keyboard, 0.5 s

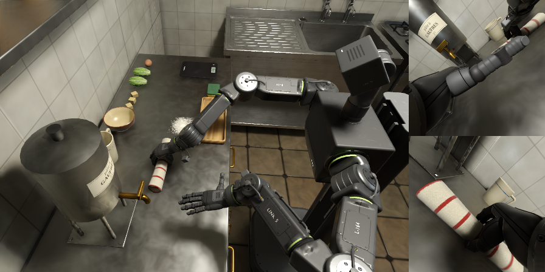R -163 837 644, -15 99 0, -99 -15 4, 40, tips 13 12 105, 18 65 106, 3 64 105, -11 63 102, -23 62 92. L 17 766 414, -22 98 2, 97 22 -6, 81, tips 104 -10 31, 23 -121 81, 4 -129 85, -14 -120 85, -33 -101 74. Base. Camera 1759, 1 72 69, 100 -1 0

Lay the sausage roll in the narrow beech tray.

R> d1 r50 w3 x15 thumb 1 10 -3 index 0 -5 -1 middle 0 -2 0
